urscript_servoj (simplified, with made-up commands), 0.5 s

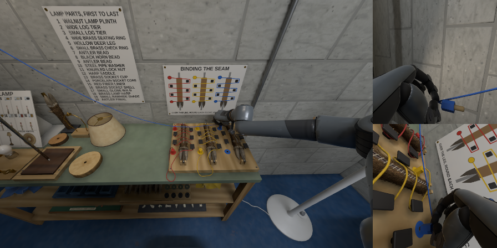R joints 83 65 -106 93 43 -17 32, 716 -205 791, 39 -21 -90, 65 75 11, 0, tips 15 41 105, 24 51 109, 6 44 69, -13 41 61. L joints 74 87 4 75 50 -67 -35, 475 650 1475, 64 68 -34, -68 30 -67, 0, tips 16 -39 108, 24 -49 109, 6 -44 69, -13 -41 61. Torso joints 513. Base. Head 0 40. Camera 133 1 1278, 77 0 -64, 0 -100 0
right: servoj([1.4513, 1.1291, -1.8478, 1.6196, 0.7541, -0.2923, 0.5518])
right: rq_move(255)
right: set_thumb([0.015, 0.041, 0.105])
right: set_index([0.024, 0.051, 0.109])
right: set_middle([0.006, 0.044, 0.069])
right: set_ring([-0.013, 0.041, 0.061])
left: servoj([1.2897, 1.5135, 0.0775, 1.3053, 0.8807, -1.1779, -0.6043])
left: rq_move(255)
left: set_thumb([0.016, -0.039, 0.108])
left: set_index([0.024, -0.049, 0.109])
left: set_middle([0.006, -0.044, 0.069])
left: set_ring([-0.013, -0.041, 0.061])
set_torso([0.513])
set_base([0.000, 0.000, 0.0000])
set_head([-0.0015, 0.6968])

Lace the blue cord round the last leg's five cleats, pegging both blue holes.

right: servoj([1.4270, 1.1095, -1.8506, 1.5844, 0.7507, -0.2746, 0.5487])
right: set_thumb([0.017, 0.040, 0.107])
right: set_index([0.024, 0.049, 0.108])
left: servoj([1.3030, 1.5088, 0.0596, 1.3011, 0.8762, -1.1752, -0.6020])
left: set_thumb([0.017, -0.041, 0.107])
left: set_index([0.024, -0.047, 0.107])
left: set_ring([-0.013, -0.041, 0.062])
set_base([0.000, 0.000, 0.0004])
